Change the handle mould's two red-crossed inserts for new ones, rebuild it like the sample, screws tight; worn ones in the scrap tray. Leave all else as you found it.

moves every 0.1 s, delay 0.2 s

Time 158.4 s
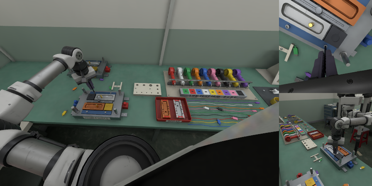C552 R423623355500600500424500435004e404567266 E478552

R501489500500474500500e500497499
R504492500500460500500e501495501
R509496500500450500500
R512498499500444500500
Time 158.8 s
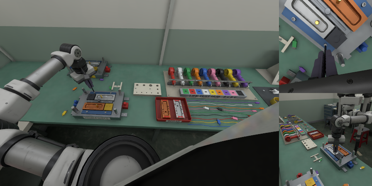C552 R424619355500600500458500409004e404565267 E478552

R514499499500442500500
R514500499500441499500
R514500499500441499500
R514500499500441500500
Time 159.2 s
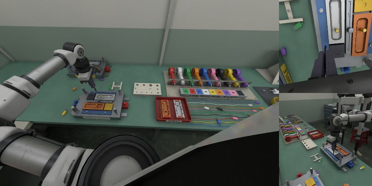C552 R429619354500600500527500404004e405560267 E478552

R514500499500441500500
R514500499500441500500
R514499499500441500500
R515500499500441500500
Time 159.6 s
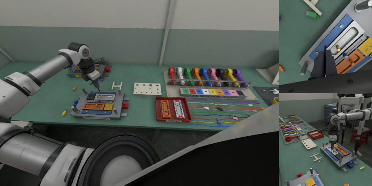C552 R435619354500600500593500464004e406556268 E478552

R515500499500441499500
R514500500500441500500
R514500500500441500500
R515500500500441500500e503496506
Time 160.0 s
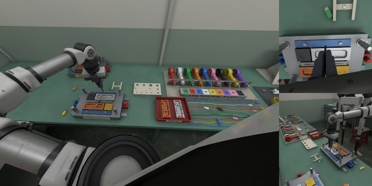C552 R441619353500600500594500534004e408549269 E478552

R515499500500440499500e500503505
R514500500500440499500e502499506
R514500500499441500500e501502506
R513501500499443500500e501503506
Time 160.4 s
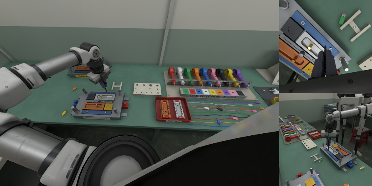C552 R447619353500600500529500596004e409548272 E478552

R511502500500447500500e503498506
R507504500500458500500
R504505500500470500500
R501503500500484500500
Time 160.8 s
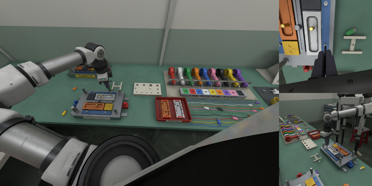C552 R451620353500600500464500593004e410547274 E478552

hold
hold
R500500500
hold
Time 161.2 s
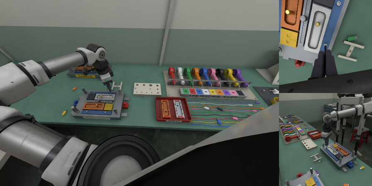C552 R451621353500600500455500589004e411546274 E478552

hold
R500502500
R499504500
R499505500
R500505500
R500504500
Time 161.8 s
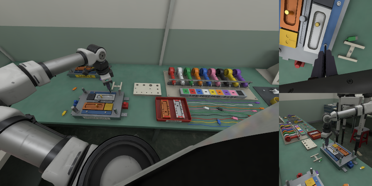C552 R451622353500600500455500590004e410547274 E478552

R500503500
R500502500
hold
hold
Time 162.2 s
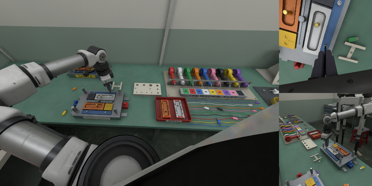C552 R451623353500600500455500590004e410547274 E478552

hold
R500500500500521500500
R500500500500543500500
R500500500500555500500
R499500500500555499500
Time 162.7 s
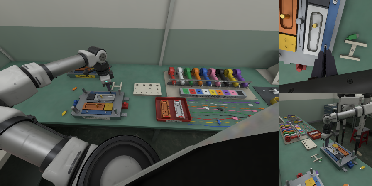C552 R451624353500600500482500598004e410549274 E478552

R499500500501555499500
R499500499501556500500
R500500500501556501500
R499500500500556501500e497514501
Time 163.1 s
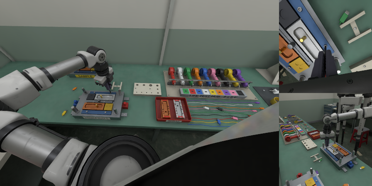C552 R451624353500600501564499577004e408554274 E478552

R499500500500556500500
R499500500500556500500
R499500500501556500500
R499500500501556501500
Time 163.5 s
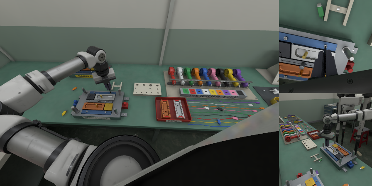C552 R451623353501600500599499510004e407559274 E478552

R499500500500555500500
R499500500500555501500
R499500500500556501500
R500500500501556501500
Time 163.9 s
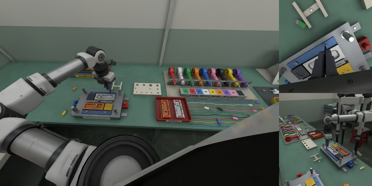C552 R451623353501600500584499446004e406563274 E478552

R499500500500556500500
R500500500500556500500
R500500500500556501500
R500500500500556501500
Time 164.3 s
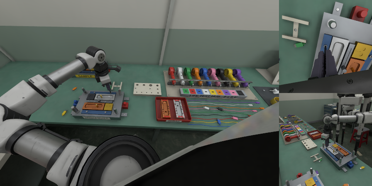C552 R451623353501600500521500402004e406566274 E478552

R500500500500556500500
R500500500500554500500
R500500500500546500500
R500500500500535501500
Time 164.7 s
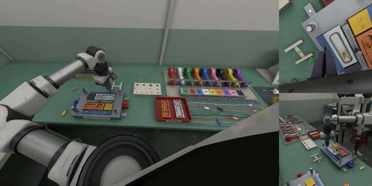C552 R451623353501600500447501415004e406568275 E478552

R500500500500520500500
hold
R500500500500502500500
hold
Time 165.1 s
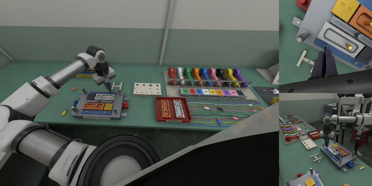C552 R451623354501600500423501436004e406569275 E478552

hold
R500500500500494500500
R500498500500488500500
R500493500500488500500
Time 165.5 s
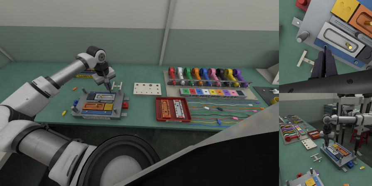C552 R451623354501600500426500433004e406569275 E478552

R500486500500490500500
R501473500500487500500e501489500
R505463501500480500500
R523466504500468500500
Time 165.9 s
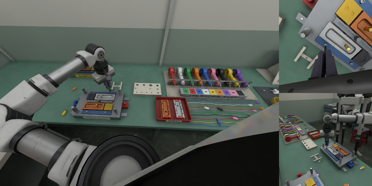C552 R451618354501600500437500423004e406566275 E478552

R543477508500457500500
R560489511499450500500
R565496512500448499500
R564502512500448499500
